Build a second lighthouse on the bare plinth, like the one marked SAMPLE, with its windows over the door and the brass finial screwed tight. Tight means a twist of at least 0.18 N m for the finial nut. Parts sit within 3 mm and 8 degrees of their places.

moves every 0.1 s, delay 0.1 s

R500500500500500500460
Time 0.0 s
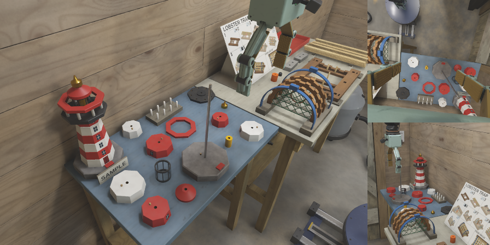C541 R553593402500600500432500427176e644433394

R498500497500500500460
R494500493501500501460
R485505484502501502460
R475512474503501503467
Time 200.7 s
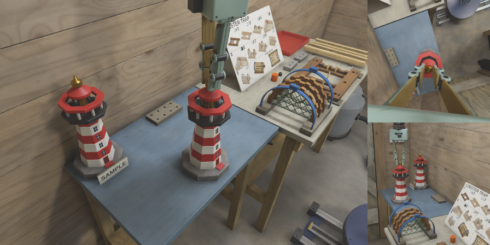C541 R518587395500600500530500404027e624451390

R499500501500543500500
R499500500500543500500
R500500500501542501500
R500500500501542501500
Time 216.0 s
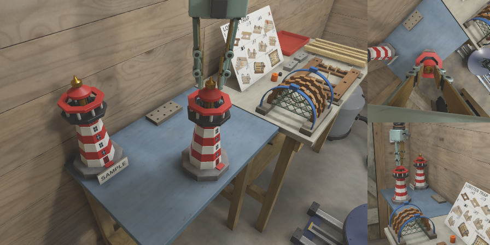C541 R518588395500600500600500503037e624451390

R500500500500458500500
R500500500500459500500
R500500500500459500500
R500500500501458500500
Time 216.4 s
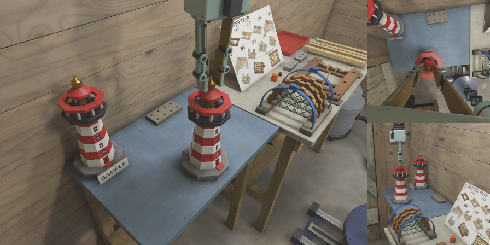C541 R518588395500600500581500559037e624451390

R500500500501466500500
R500500500500482500500
R500500500
R500499500500500500500
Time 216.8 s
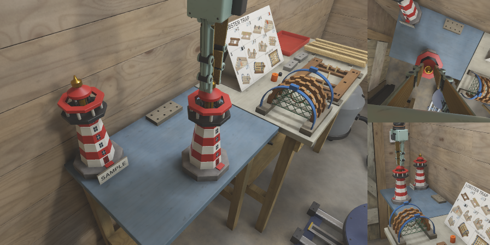C541 R518588395500600500552500586037e624451390

hold
R500500500500500500463
hold
hold
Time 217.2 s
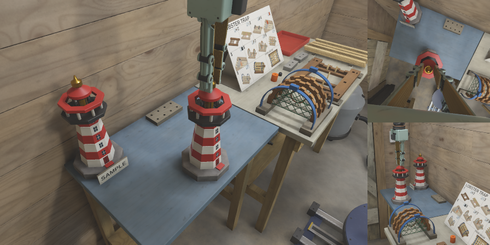C541 R518588395500600500552500586037e624451390

hold
hold
hold
R500500500500508500500
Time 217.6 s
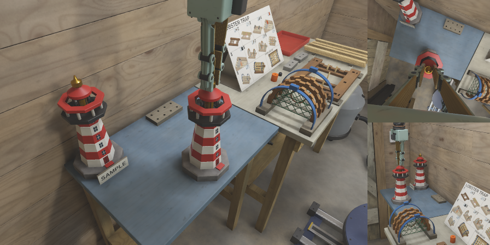C541 R518588395499600500552500586027e624451390

R500500500500524500500
R500500500500537500500
R500500500500541500500
R500500500500541500500
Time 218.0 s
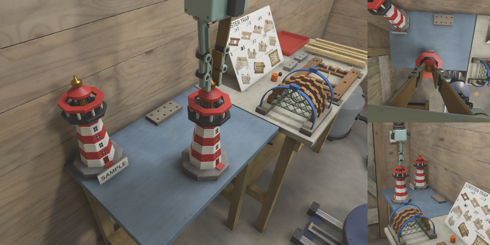C541 R518588395500600500579500561027e624451390

R500500500500542500500
R500500500500542500500
R500500500500542500500
R500500500500542500500
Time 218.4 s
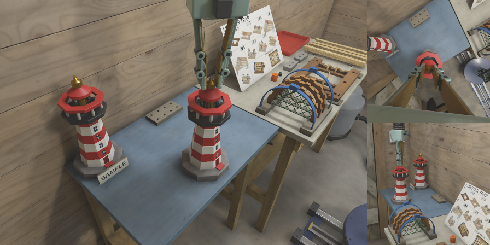C541 R518588395500600501600500506027e624451390

R500500500500542500500
R499500500500540500500
R499500500500531500500
R499500500500520501500
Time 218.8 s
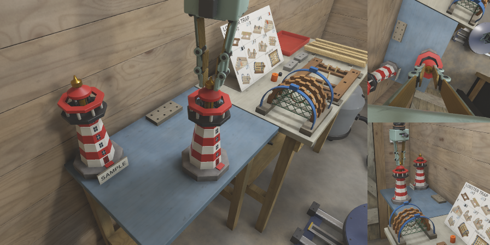C541 R518588395500600501586500450027e624451390

R499500500500515501500
R499500500500514501500
R499500500500514500500
R499500500500514500500
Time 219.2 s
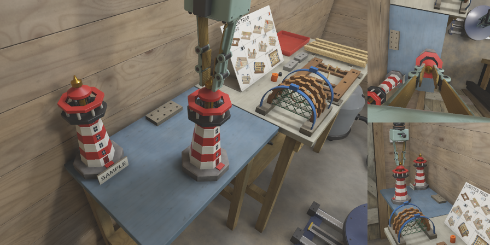C541 R518588395500600500573500432027e624451390

R499500500500514500500
R499500500500518501500
R499500500500528501500
R499500500500537501500
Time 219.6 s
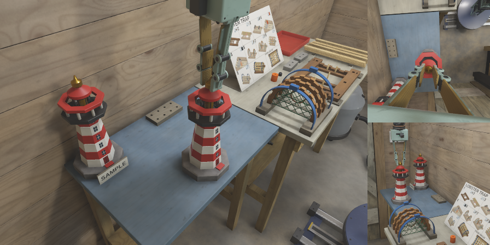C541 R518588395500600500554500416027e624451390

R499500500500533500500
R499500500500523501500
R499500500500516501500
R499500500500514501500
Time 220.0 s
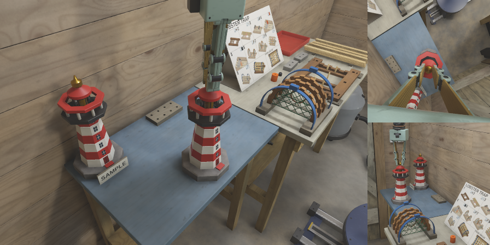C541 R518588395500600500515500401027e624451390

R498500501500514500500
R498500501500514500500
R499501500500514500500
R499501500500514501500
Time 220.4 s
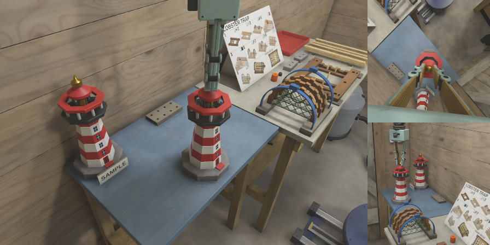C541 R518588395500600500494500400027e624451390

R499501500500514501500
R499501501500514500500
R499501500500514500500
R499501501500514500500
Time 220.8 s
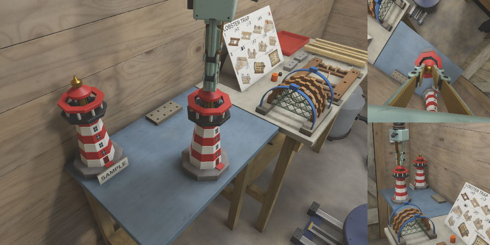C541 R518588395500600500474500403027e624451390

R499501501500513501500
R499501501500513500500
R499501501500514500500
R499501501500518500500
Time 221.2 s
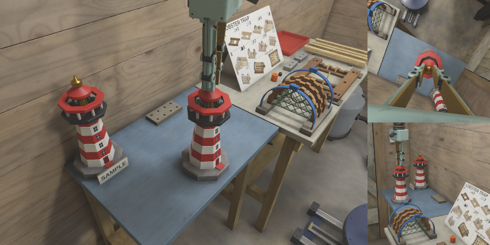C541 R518588395500600500456500410027e624451390

R499501501500528501500
R500501500501537501500
R500501501501534501500
R499501501500524500500
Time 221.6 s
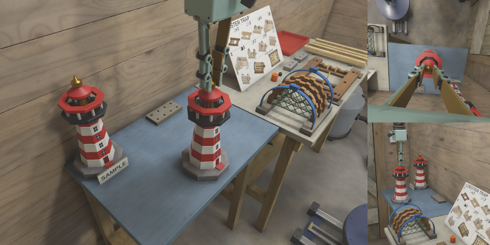C541 R518588395500600500423500436027e624451390

R499501501500516500500
R499501501500514500500
R500501501500514500500
R500501501500514500500
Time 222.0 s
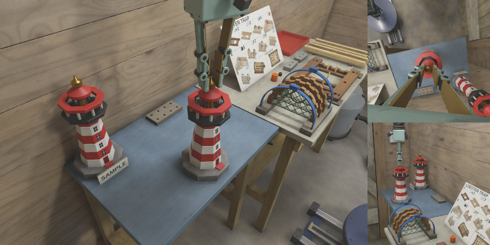C541 R518588395500600500409500458027e624451390

R500501501500514500500
R500501501500514501500
R499501502500513500500
R499501502500513500500
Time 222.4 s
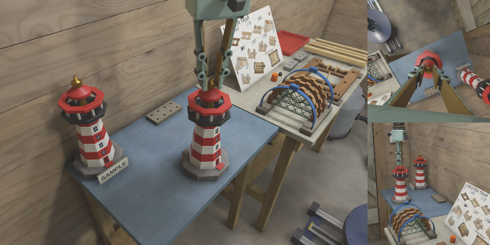C541 R518588395500600500403500477027e624451390

R499501502501514500500
R500501501501514501500
R500501501501514501500
R500501501500514500500
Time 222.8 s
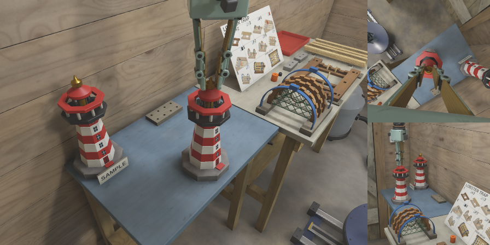C541 R518588395500600500400500497027e624451390

R500501502500514500500
R500501502500518500500
R500501501500528500500
R500501501500537500500
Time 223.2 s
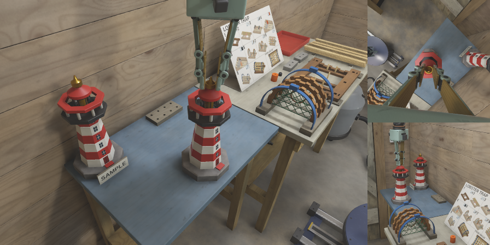C541 R518588395500600500402500521027e624451390

R500501502500534500500
R500501502500523500500
R500501502501516500500
R500501501501514500500
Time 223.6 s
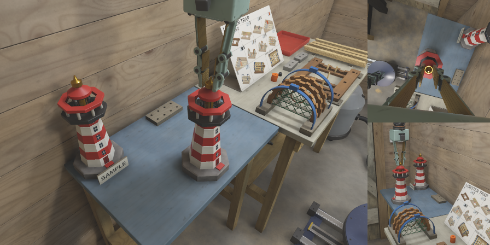C541 R518588395500600500419500559027e624451390

R500501501501514500500
R500501502500514500500
R500501502500514500500
R501501502500515500500
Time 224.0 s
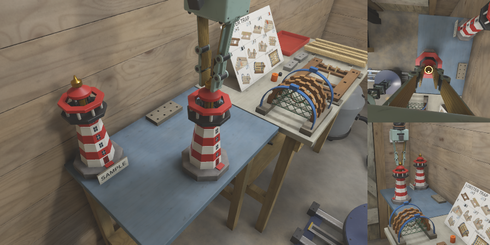C541 R518588395500600500434500575027e623451390

R501501501501525500500
R501501501501535500500
R500501501500533500500
R501501501500518500500
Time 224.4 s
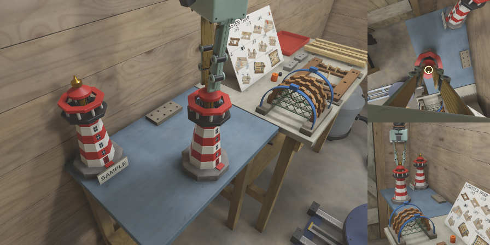C541 R518588395500600500467500594027e624451390

hold
hold
R501501501501500500510
hold
